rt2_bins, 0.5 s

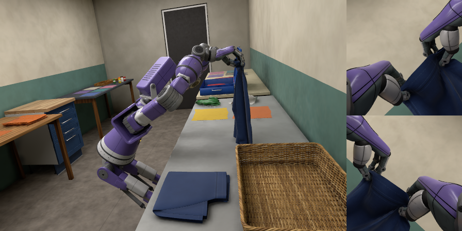R 661 -57 460, 66 11 -74, 71 24 66, 3, tips 16 40 123, 21 57 125, 4 57 126, -13 52 122. L 663 68 462, 66 -11 -74, -71 24 -66, 0, tips 16 -39 123, 22 -53 125, 5 -53 125, -13 -48 122. Base. Camera 612 -1372 608, -23 93 -28, 97 21 -12

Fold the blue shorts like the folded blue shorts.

0 125 128 156 128 118 128 255 128 128 128 128 128 128 128 128 128 128 128 128 125 128 156 129 119 128 255 128 128 128 128 128 128 128 128 128 128 128 128 128 128 128
